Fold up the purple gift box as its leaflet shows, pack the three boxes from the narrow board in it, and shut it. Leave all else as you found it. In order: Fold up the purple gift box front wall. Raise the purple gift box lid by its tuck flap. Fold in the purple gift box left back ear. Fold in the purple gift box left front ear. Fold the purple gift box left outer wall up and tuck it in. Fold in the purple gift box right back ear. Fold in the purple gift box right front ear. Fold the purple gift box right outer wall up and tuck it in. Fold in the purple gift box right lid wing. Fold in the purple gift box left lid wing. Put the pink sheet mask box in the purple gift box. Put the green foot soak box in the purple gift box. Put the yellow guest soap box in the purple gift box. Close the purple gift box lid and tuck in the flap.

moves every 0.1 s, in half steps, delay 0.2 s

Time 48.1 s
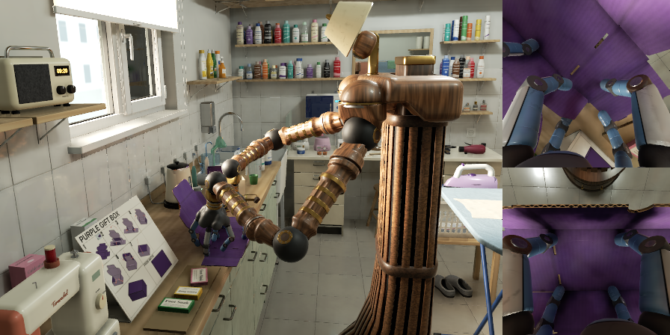C514 R474687712500600500419499441145t500418679i582500679m500582679r418500679e527602800 L454681658485596524596520482080t500549679i549500679m500450679r451500679e528643563

Ri500502501r500502501 L546502481507536511500
L551504490503542510500e539498460
L550504500499546508500m500503499
Rm499500500 L535504512491546507500
L517504524483544506500
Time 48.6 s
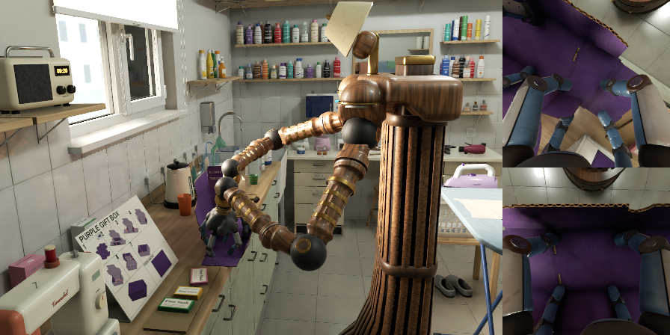C514 R474687712500600500419500441145t500418679i582500679m501582679r418500679e527602801 L465681655485593534584530454080t500549679i549500679m499450679r451500679e539643553

L498506534475542503500m501502500
L485504541474536501500
L487504543478522500500m502500501
Rr500503500 L493504542484506500500
L493504542e457488539
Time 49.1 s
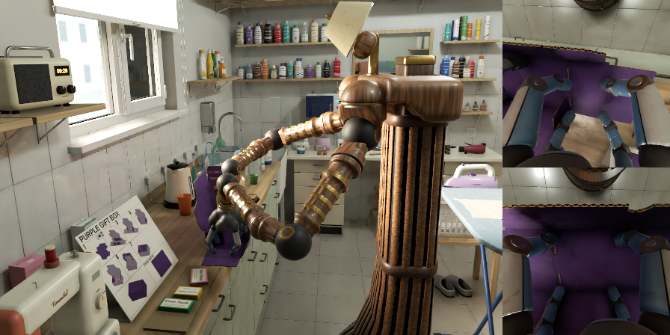C514 R474687712500600500419500441145t500418679i582500679m500582679r418499679e527602800 L466683662492598521559521422076t500549679i549500679m499453678r451500679e520633560

Ri500503501 L488500539m501498500
Rr499503501 L485498528
L488500517m501497500
L495500509
Rm501500500 L500500500m500498500
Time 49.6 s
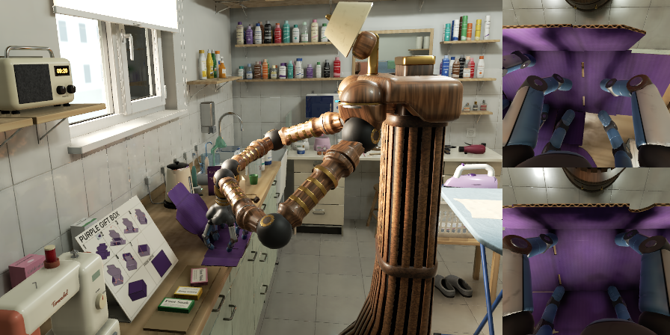C514 R474687712500600500419500441145t500418679i582500679m500582679r418500678e527602801 L463683672492598516559517421077t500549679i549500679m501452679r451500679e512631568

L512500481
Rr499503502 L522500462
L516498449
L506492446m499499500
Rm499500500 L501458456497502492500m499500500
